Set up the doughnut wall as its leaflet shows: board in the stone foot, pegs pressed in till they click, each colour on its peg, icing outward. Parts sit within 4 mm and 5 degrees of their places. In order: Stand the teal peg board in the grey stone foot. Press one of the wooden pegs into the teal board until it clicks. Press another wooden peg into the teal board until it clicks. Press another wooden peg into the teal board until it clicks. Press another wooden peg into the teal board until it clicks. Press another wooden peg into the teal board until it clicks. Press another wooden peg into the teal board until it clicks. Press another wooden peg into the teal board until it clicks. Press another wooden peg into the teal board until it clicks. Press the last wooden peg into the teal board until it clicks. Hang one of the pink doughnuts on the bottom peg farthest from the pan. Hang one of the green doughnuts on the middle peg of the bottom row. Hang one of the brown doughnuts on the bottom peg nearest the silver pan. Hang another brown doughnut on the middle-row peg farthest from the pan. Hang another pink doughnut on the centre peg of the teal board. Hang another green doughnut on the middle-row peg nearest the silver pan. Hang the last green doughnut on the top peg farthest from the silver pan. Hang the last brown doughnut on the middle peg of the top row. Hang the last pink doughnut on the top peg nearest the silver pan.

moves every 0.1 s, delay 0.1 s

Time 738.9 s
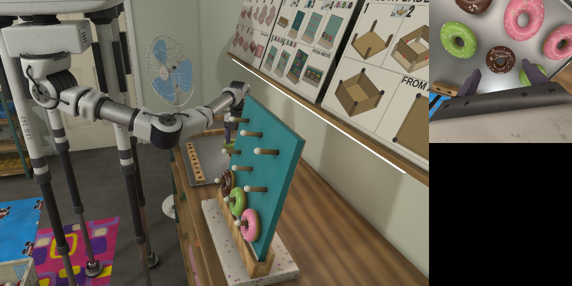C525 R522640537500600500578500438089e462592470

R500506500500499500497
R500513500500499500496
R500519499499500500508
R500522499499500500508
R500521500
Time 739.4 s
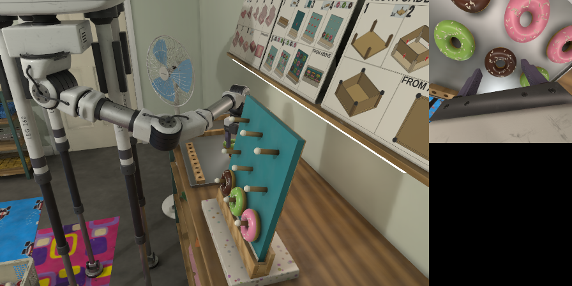C525 R522645537500600500579500438085e461594470

R500516500500500500497
R500509500
R500503500501500500497
hold
R500499500500500499497
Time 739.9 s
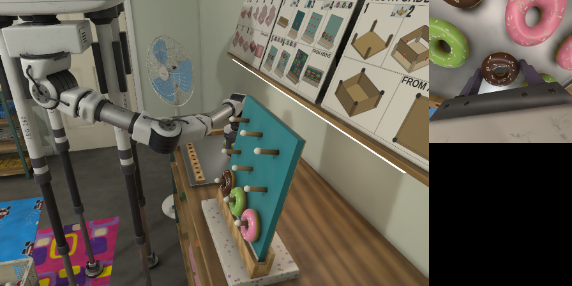C525 R522652537500600500579500439079e460596471

hold
R500499500500500500500
R500494499
R499487499
R493478498500500499500
